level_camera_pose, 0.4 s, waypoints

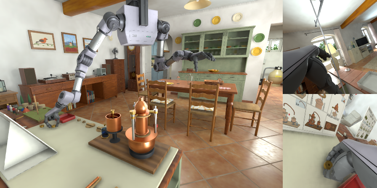R -622 440 877, 0 100 0, -97 0 -23, 27, tips 15 25 124, 22 67 126, 5 67 125, -11 40 66, -27 37 60. L 406 41 923, 9 71 -70, -47 65 59, 96, tips 15 12 123, 26 -105 124, 5 -106 125, -16 -106 122, -40 -102 103. Base. Camera 467, 0 25 97, 100 1 0
R345610469500600500403500477027t500500500i500500500m500500500r500500500l500500500 L601510481509571430453565559096t500500500i500500500m500500500r500500500l500500500 B500500500

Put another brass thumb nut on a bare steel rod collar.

R345610469500600500403500477007i500497499m500492500r500500499
